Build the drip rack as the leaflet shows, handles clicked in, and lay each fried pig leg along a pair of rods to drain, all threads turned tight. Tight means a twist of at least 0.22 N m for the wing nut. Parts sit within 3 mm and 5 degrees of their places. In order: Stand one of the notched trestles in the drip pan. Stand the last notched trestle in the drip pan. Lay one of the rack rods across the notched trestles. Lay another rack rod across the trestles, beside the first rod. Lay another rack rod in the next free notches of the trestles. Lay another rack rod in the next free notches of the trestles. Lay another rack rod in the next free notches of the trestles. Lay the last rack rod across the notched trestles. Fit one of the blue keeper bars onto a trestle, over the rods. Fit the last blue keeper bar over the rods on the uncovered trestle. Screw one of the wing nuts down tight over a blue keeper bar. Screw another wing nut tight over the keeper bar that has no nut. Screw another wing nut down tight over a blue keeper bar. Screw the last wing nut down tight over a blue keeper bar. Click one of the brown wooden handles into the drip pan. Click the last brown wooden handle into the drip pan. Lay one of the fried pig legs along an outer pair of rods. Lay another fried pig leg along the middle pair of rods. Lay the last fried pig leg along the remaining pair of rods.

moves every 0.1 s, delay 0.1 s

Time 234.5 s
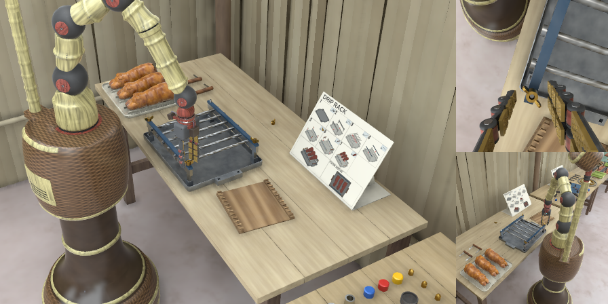C536 R462832701500600500555500584048e409673713

R499498499499448500500
R498498500500452500500
R499499500500470500500
R499499500500489500500
hold
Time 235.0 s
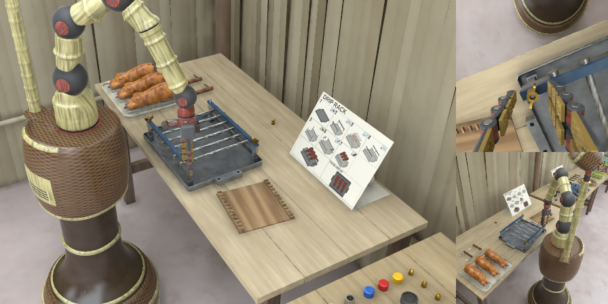C536 R462832701500600499482501598049e409673713

hold
R498498500500500499460
R498498500500498499500
hold
R498498500500499500500
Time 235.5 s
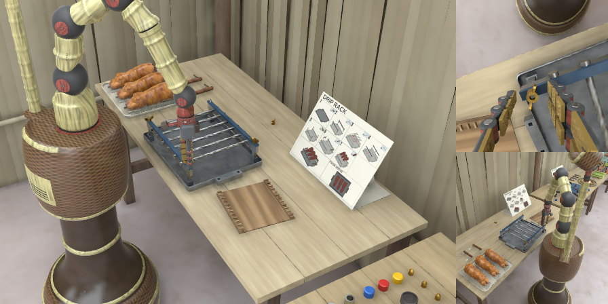C536 R461832701501600499480501598049e408673713

hold
R499499500500501500500
R499499500500506500500
R499498500500513500500
R499498499500529500500
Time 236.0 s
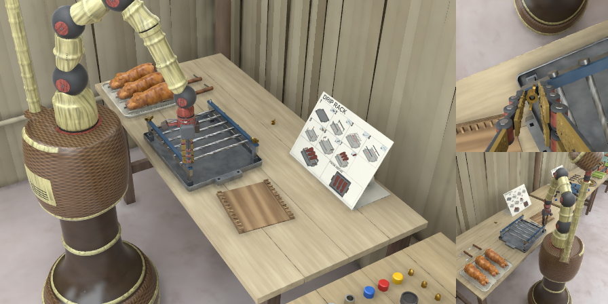C536 R461832701501600499486501599017e409673713

R499498499501546500500
R499498499501553499500
R500498499500554499500
R500498499500555500500
R500498499500555500500
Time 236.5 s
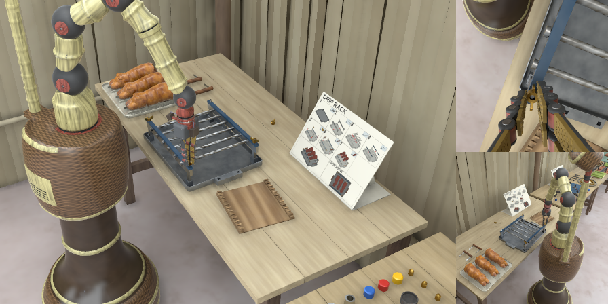C536 R461832701501600500567500574015e409673712

R500498499500554499500
R500498499500554499500
R500498499500555500500
R500498499500555500500
R500498499500554499500
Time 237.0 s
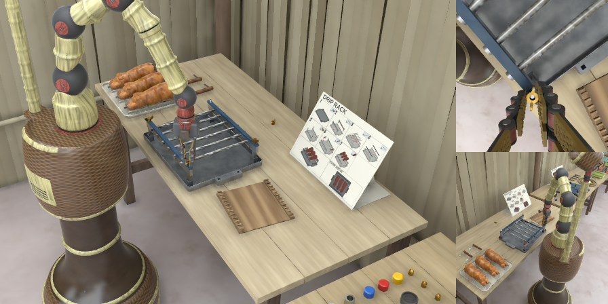C536 R461832701500600500598500480015e409674712

R500498499499554499500
R500498498500555500500
R500498498500555500500
R500498498499554500500
R500498498499550500500
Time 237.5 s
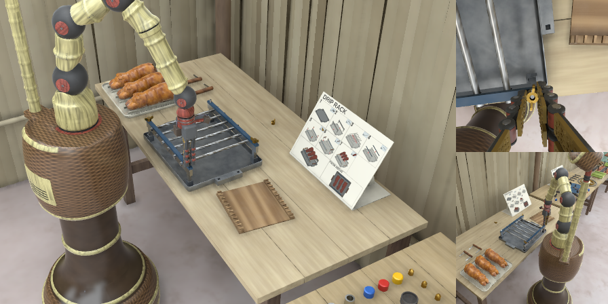C536 R461832701500600500533500405015e409674712

R500498498499532499500
hold
hold
hold
R500498498499500500533
R500498498499499500500
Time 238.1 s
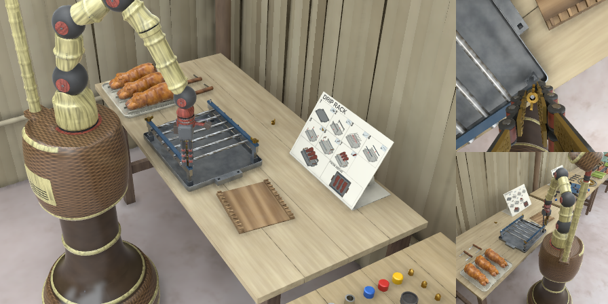C536 R461832701500600500495500400015e409674712

R500498498499498499500
R500498498499497499500
hold
R499498500500496500500
R498498501500491500500
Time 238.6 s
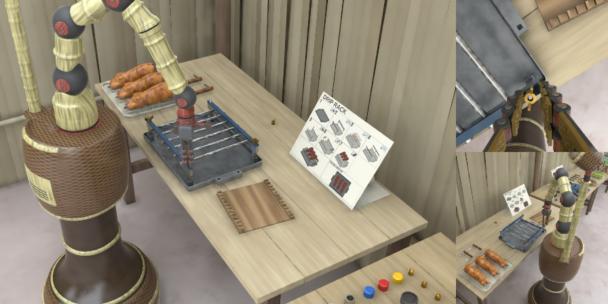C536 R462832700501600500497500400029e409674712

R498498501500484500500
R498499501500467500500
R499499500500451500500
R499498499500444500500
R499498499500443500500
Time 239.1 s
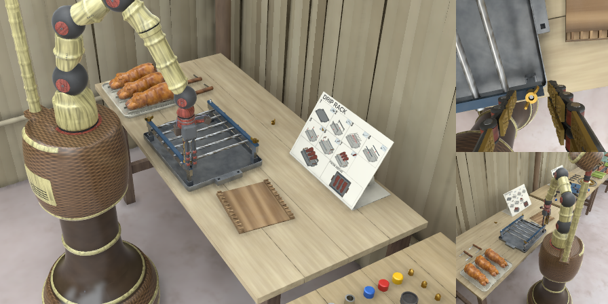C536 R462832701500600500545500411048e409674712

R499498500500443500500
R498499500500442500500
R498498500500442500500
R499498500500443500500
R499498500500443499500
